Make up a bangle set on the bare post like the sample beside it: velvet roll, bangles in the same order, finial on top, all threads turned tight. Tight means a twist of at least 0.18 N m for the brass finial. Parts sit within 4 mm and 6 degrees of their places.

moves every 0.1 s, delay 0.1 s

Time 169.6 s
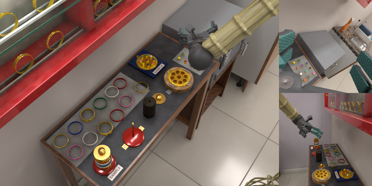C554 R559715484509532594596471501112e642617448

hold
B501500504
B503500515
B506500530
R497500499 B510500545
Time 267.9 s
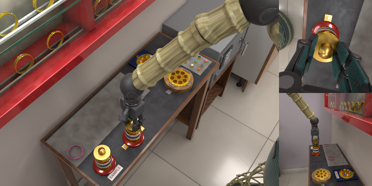C554 R496768408500600500423500564040e578622409

R500499500501448500500
R500498499501447500500e501506543
R501499499500447499500
R500500501500448499500
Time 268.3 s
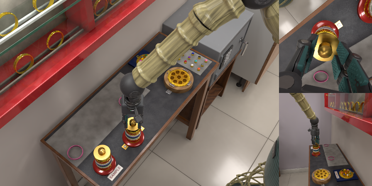C554 R496767408500600500401500488040e578623427

R500500501500448500500e499513541
R500500499500448500500
R501500499500448500500e499517540
R500500499500448500500
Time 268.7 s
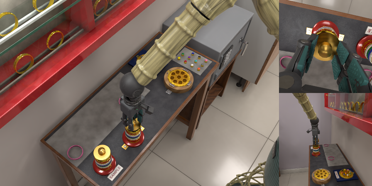C554 R496767409500600500440500420040e578628445

R500500500500447500500e499521536
R500500500500447500500
R500500500500448499500e499523531
R500500499501448499500e498523529
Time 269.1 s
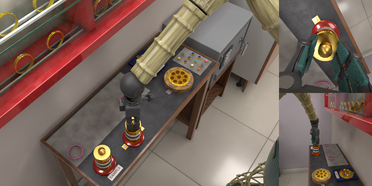C554 R495767409500600499517500401040e577637461

R500501499501447500500
R501500499500448500500e500522525
R501500499500448500500
R500501500500447500500e499522521
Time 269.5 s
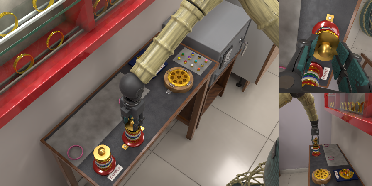C554 R496767408500600500583500444040e576647473

R500501499500447500500
R500501499500447500500e499522517
R500500500500448500500
R500501500500448500500e499520515
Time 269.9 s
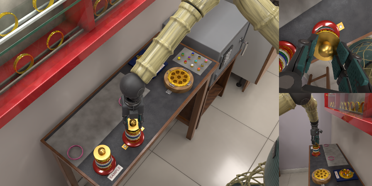C554 R496767408500600500598500522040e576657481

R500501499500452500500
R500501500500467500500
R500500499500484500500e499507503
hold
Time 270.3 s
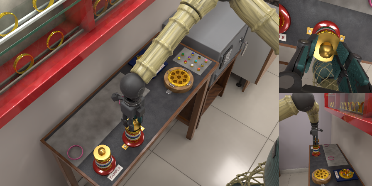C554 R495767409500600500562501578040e575663486

hold
R500500500500500500476
hold
hold
